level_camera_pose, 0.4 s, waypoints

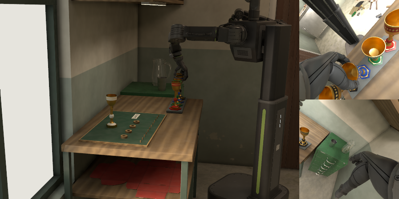R 548 210 2860, 0 100 0, -90 0 44, 81, tips 13 -10 103, 18 89 104, 3 90 105, -11 90 102, -24 88 86. L 201 453 2528, -32 94 11, -90 -34 28, 48, tips 14 -10 104, 20 -70 105, 5 -71 105, -8 -36 47, -18 -35 43. Base. Camera 1394, 0 23 97, 100 -1 0
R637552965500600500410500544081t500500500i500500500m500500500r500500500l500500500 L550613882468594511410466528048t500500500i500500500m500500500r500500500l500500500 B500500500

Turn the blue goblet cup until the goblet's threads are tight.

L550613882468594512412466534033t493489498i500507499m501507499l501501501
